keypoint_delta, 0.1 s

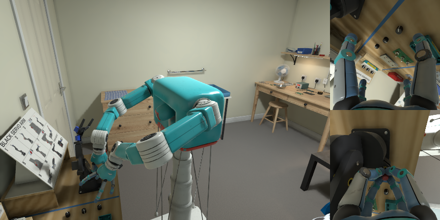R -351 696 838, -14 99 0, 87 12 -48, 8, tips 0 -10 122, 9 0 123, 0 12 123, -12 0 122. L -309 662 687, -55 82 -17, 79 57 23, 126, tips 0 73 123, 73 0 123, 0 -73 123, -73 0 123. Base. Camera 1595, 0 38 93, 100 0 0

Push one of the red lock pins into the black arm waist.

R502500499508502496493500504t499508496i485505492m495480487r519505488 L500500500t500500500i500500500
